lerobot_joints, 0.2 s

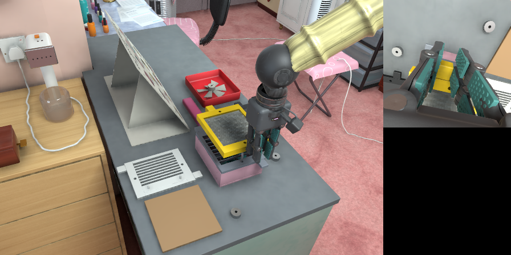R joints 151 25 29 120 -44 -53 70, 612 -141 139, 0 0 -100, 37 93 0, 21. Torso joints 506. Base. Camera 331 394 705, 52 -55 -65, -71 -70 2
{"j1.pos": 151.4, "j2.pos": 24.6, "j3.pos": 29.5, "j4.pos": 119.9, "j5.pos": -43.8, "j6.pos": -52.7, "j7.pos": 70.0, "grip.pos": 19, "t1.pos": 505.5, "forward.pos": 0.0, "left.pos": 0.0, "turn_left.pos": 0.0}

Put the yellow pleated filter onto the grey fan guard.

{"j1.pos": 151.2, "j2.pos": 24.5, "j3.pos": 29.1, "j4.pos": 120.3, "j5.pos": -44.4, "j6.pos": -51.6, "j7.pos": 70.3, "grip.pos": 0, "t1.pos": 505.6, "forward.pos": 0.0, "left.pos": 0.0, "turn_left.pos": 0.0}
